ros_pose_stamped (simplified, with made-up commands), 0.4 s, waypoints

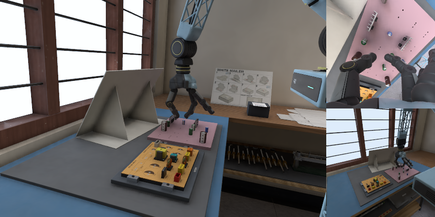R 578 -74 91, -4 -3 -100, -86 -50 5, 21, tips 0 -23 176, 30 124 157, 0 21 178, -30 125 157. Base. Camera 346 827 330, 33 -92 -23, -94 -35 6
pose: {position: {x: 0.5784, y: -0.0742, z: 0.0909}, orientation: {x: 0.866, y: -0.500, z: -0.012, w: 0.023}}
gripper: {position: 0.0209}
thumb: {thumb_x: 0.0000, thumb_y: -0.0235, thumb_z: 0.1759}
index: {index_x: 0.0303, index_y: 0.1240, index_z: 0.1568}
middle: {middle_x: 0.0000, middle_y: 0.0207, middle_z: 0.1781}
ring: {ring_x: -0.0303, ring_y: 0.1246, ring_z: 0.1570}
base: {forward: 0.0000, left: 0.0000, turn_left: 0.000}

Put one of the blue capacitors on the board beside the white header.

pose: {position: {x: 0.5851, y: -0.1406, z: 0.0739}, orientation: {x: 0.807, y: -0.589, z: -0.023, w: 0.038}}
gripper: {position: 0.0207}
thumb: {thumb_x: 0.0000, thumb_y: -0.0234, thumb_z: 0.1760}
index: {index_x: 0.0303, index_y: 0.1249, index_z: 0.1569}
middle: {middle_x: 0.0000, middle_y: 0.0212, middle_z: 0.1782}
ring: {ring_x: -0.0303, ring_y: 0.1253, ring_z: 0.1570}
base: {forward: 0.0001, left: 0.0000, turn_left: 0.000}
